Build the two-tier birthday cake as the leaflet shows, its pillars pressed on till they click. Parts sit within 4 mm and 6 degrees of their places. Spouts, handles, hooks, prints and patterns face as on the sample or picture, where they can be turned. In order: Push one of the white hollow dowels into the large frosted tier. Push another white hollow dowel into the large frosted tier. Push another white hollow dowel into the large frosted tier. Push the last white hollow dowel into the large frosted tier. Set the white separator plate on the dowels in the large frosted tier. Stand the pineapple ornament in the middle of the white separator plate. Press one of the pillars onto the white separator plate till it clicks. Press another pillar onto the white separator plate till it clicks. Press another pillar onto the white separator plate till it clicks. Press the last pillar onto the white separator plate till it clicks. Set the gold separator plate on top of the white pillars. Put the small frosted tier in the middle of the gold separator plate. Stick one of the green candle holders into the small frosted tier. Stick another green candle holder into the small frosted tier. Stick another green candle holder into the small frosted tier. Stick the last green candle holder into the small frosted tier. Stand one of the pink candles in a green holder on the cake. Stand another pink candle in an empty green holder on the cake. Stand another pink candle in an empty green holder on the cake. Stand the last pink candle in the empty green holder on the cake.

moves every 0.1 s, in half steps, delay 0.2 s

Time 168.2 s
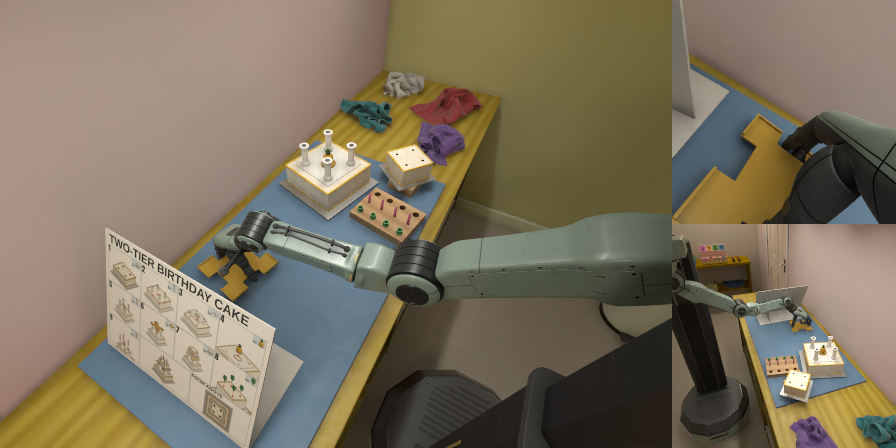C549 R432690377498600501425498566109t519492649i531623650m508617650r487548579e539627329

Rt500519502i500492502m500489500
R500498500m500487500r500500496
Rt500517502i499492502r500500497
R500496500r500500497
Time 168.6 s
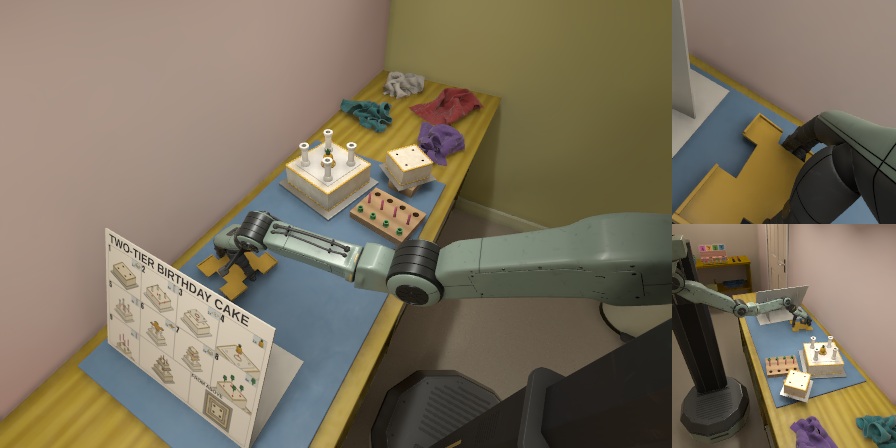C549 R432690377498600501425498566103t519497649i531620651m508618650r487548576e539627329

R500492500r500501497
R500482500
R500470500t499518502r500501497
R500460500
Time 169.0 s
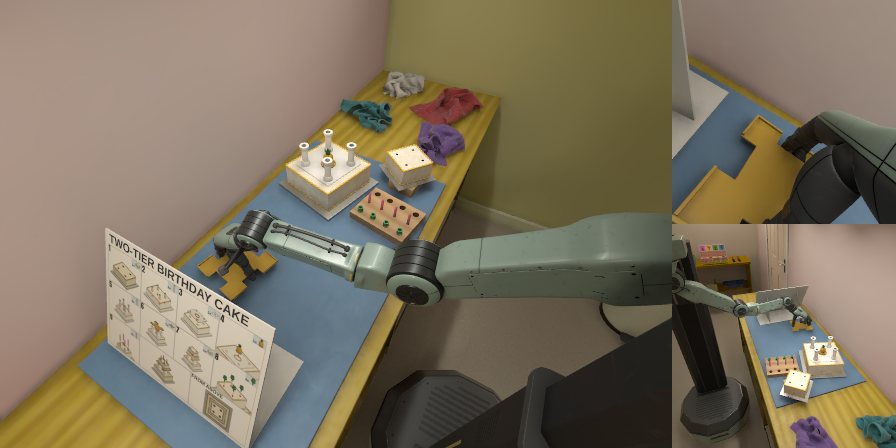C549 R432689377498600501425498566103t520496649i530619651m508617650r487549571e540627329

R503452503i500494501r500501498
R511438513
R520424527500502500500r500502499
R530418542
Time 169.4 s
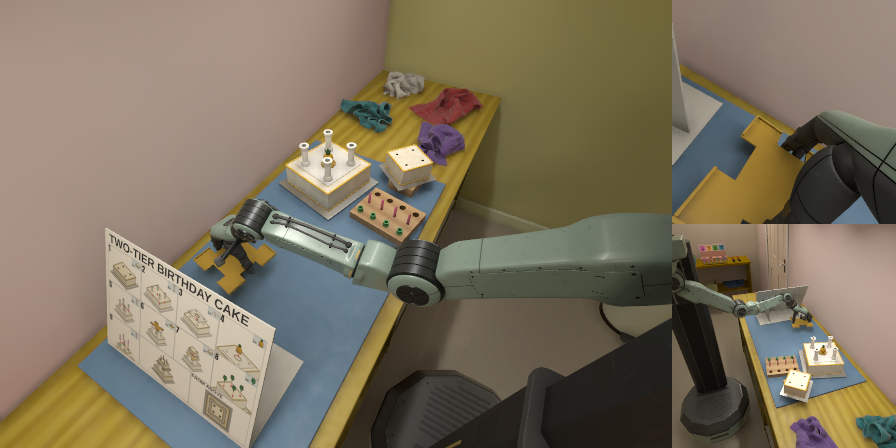C549 R433680377498600501425498566103t519496649i530619651m508618650r487550569e540627329

R539418554499502498500
R547426564
R550436571
R553444576500502500500
